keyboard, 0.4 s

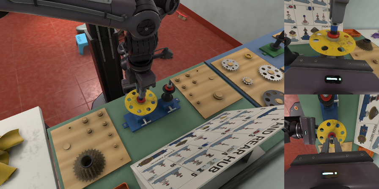R -3 465 366, 0 100 0, 46 0 -89, 16. L -3 554 368, 24 21 -95, -97 0 -25, 24. Base. Camera 653, 0 80 61, 100 0 0

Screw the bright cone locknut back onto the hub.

R> e46 x16 L> x23
